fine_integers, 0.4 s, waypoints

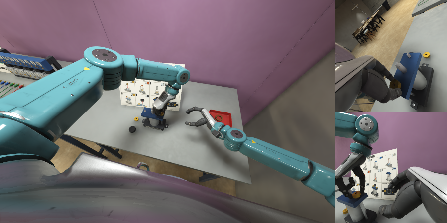R 427 -7 154, 2 87 -50, 98 9 19, 46, tips 15 17 125, 21 77 125, 4 77 125. L 427 137 145, -1 0 -100, 84 -55 0, 10, tips 17 -29 124, 16 -64 125, 7 -45 63. Base. Head 14 54. Camera 102 18 635, 57 14 -81, 25 -97 0
42672,-727,15354,-14438,-17793,-10411,4565,1494,1652,12461,2111,7692,12535,435,7743,12497,42684,13731,14486,-27625,-14945,128,1046,1678,-2907,12417,1590,-6445,12537,655,-4462,6288,0,0,0,2489,9478

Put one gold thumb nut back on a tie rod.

42639,-764,15364,-14412,-17821,-10417,4628,1505,1578,12460,2107,7690,12531,436,7749,12493,42686,13793,14438,-24848,-19259,-31,1235,1676,-2807,12417,1566,-6633,12542,655,-4468,6285,-62,-50,-3,2493,9477
